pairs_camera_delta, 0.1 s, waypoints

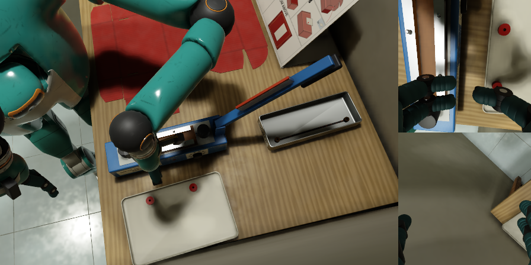R -335 147 546, -19 70 69, 54 -51 67, 126, tips 0 -75 146, 12 74 147, -12 74 147. L -106 70 738, 4 30 95, 25 92 -30, 17, tips 0 17 129, 12 -17 131, -12 -17 131. Base. Camera 829, -5 -34 -94

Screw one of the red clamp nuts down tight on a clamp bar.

R: position x=+0 y=-1 z=-1 rotation rx=-0.1 ry=+0.1 rz=+0.0 | L: position x=-6 y=+14 z=-6 rotation rx=-0.2 ry=+0.0 rz=+0.0 thumb thumb_x=+0 thumb_y=+0 thumb_z=+0 index index_x=+0 index_y=+0 index_z=+0 middle middle_x=+0 middle_y=+0 middle_z=+0 | base forward=+0 left=+0 turn_left=+0.0
